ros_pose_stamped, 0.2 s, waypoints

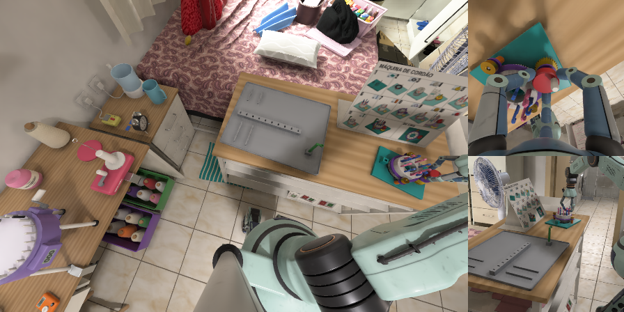R 398 -532 81, 1 0 -100, -97 -24 -1, 41, tips 0 -28 146, 24 14 146, -26 16 146. Base. Camera 26 225 704, 35 10 -93, 26 -96 0
pose: {position: {x: 0.3985, y: -0.5323, z: 0.0814}, orientation: {x: -0.787, y: 0.616, z: -0.004, w: 0.002}}
gripper: {position: 0.0408}
thumb: {thumb_x: 0.0000, thumb_y: -0.0277, thumb_z: 0.1462}
index: {index_x: 0.0238, index_y: 0.0136, index_z: 0.1463}
middle: {middle_x: -0.0258, middle_y: 0.0156, middle_z: 0.1462}
base: {forward: 0.0000, left: 0.0000, turn_left: 0.000}

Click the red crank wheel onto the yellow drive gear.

pose: {position: {x: 0.3957, y: -0.5303, z: 0.0749}, orientation: {x: -0.785, y: 0.620, z: -0.007, w: 0.000}}
gripper: {position: 0.0258}
thumb: {thumb_x: 0.0000, thumb_y: -0.0197, thumb_z: 0.1433}
index: {index_x: 0.0129, index_y: 0.0083, index_z: 0.1423}
middle: {middle_x: -0.0148, middle_y: 0.0077, middle_z: 0.1412}
